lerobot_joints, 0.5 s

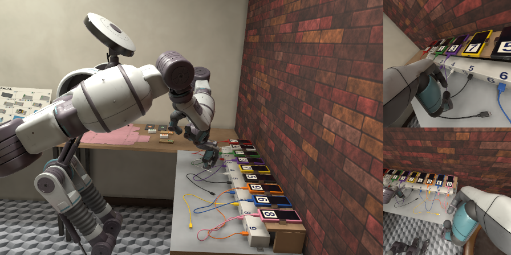R joints 147 100 -95 115 -68 94 -141, 450 -490 418, -34 49 -80, 90 -6 -42, 10, tips 24 37 133, 26 80 135, 9 55 93. L joints 122 16 -116 114 -110 101 -24, 602 0 102, 3 4 -100, -55 -83 -4, 4, tips 24 -41 133, 27 -75 135, 9 -54 93. Torso joints 461. Base. Camera 435 -1366 707, 4 96 -28, 100 -2 6
{"right_j1.pos": 147.5, "right_j2.pos": 99.9, "right_j3.pos": -95.2, "right_j4.pos": 114.8, "right_j5.pos": -68.1, "right_j6.pos": 94.4, "right_j7.pos": -140.6, "right_grip.pos": 8, "right_thumb_x.pos": 24.1, "right_thumb_y.pos": 36.7, "right_thumb_z.pos": 133.2, "right_index_x.pos": 26.0, "right_index_y.pos": 79.6, "right_index_z.pos": 135.4, "right_middle_x.pos": 8.6, "right_middle_y.pos": 54.7, "right_middle_z.pos": 92.7, "left_j1.pos": 122.1, "left_j2.pos": 15.6, "left_j3.pos": -115.9, "left_j4.pos": 114.3, "left_j5.pos": -110.2, "left_j6.pos": 101.5, "left_j7.pos": -23.6, "left_grip.pos": 3, "left_thumb_x.pos": 24.2, "left_thumb_y.pos": -40.7, "left_thumb_z.pos": 133.2, "left_index_x.pos": 26.5, "left_index_y.pos": -75.3, "left_index_z.pos": 135.1, "left_middle_x.pos": 8.8, "left_middle_y.pos": -54.4, "left_middle_z.pos": 92.6, "t1.pos": 460.5, "forward.pos": 0.0, "left.pos": 0.0, "turn_left.pos": 0.0}

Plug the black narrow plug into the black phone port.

{"right_j1.pos": 147.3, "right_j2.pos": 100.0, "right_j3.pos": -95.5, "right_j4.pos": 114.8, "right_j5.pos": -68.2, "right_j6.pos": 94.1, "right_j7.pos": -140.7, "right_grip.pos": 9, "right_thumb_x.pos": 24.1, "right_thumb_y.pos": 36.0, "right_thumb_z.pos": 133.6, "right_index_x.pos": 25.7, "right_index_y.pos": 80.1, "right_index_z.pos": 135.3, "right_middle_x.pos": 8.6, "right_middle_y.pos": 54.7, "right_middle_z.pos": 92.9, "left_j1.pos": 118.7, "left_j2.pos": 8.2, "left_j3.pos": -117.4, "left_j4.pos": 110.2, "left_j5.pos": -112.6, "left_j6.pos": 99.3, "left_j7.pos": -23.2, "left_grip.pos": 3, "left_thumb_x.pos": 24.4, "left_thumb_y.pos": -40.6, "left_thumb_z.pos": 133.0, "left_index_x.pos": 26.0, "left_index_y.pos": -75.3, "left_index_z.pos": 135.0, "left_middle_x.pos": 8.8, "left_middle_y.pos": -54.5, "left_middle_z.pos": 92.6, "t1.pos": 462.5, "forward.pos": 0.2, "left.pos": -0.1, "turn_left.pos": 0.0}
